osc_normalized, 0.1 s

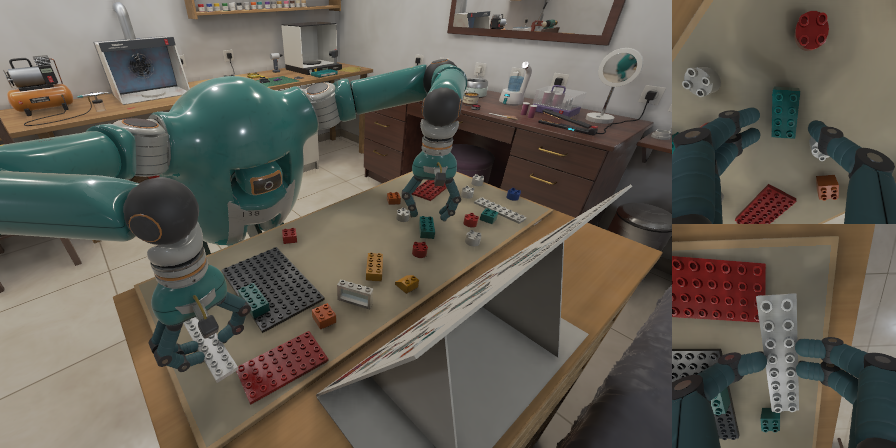R 521 -291 908, 0 -1 -100, 1 -100 1, 25, tips 0 -24 130, 12 18 131, -12 18 130. L 484 244 913, 3 2 -100, -72 -69 -3, 48, tips 0 33 146, 12 -32 147, -12 -32 147. Base. Camera 886 -332 1334, -66 50 -56, 62 79 -2

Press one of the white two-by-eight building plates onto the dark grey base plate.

[-0.065, 0.131, 0.011, 0.001, -0.002, -0.008, 0.83, 0.000, 0.000, 0.000, 0.000, 0.000, 0.000, 0.000, 0.000, 0.000, 0.000, 0.000, 0.000, 0.000, 0.000, 0.000, 0.23, 0.000, 0.000, 0.000, 0.000, 0.000, 0.000, 0.000, 0.000, 0.000, 0.000, 0.000, 0.000]
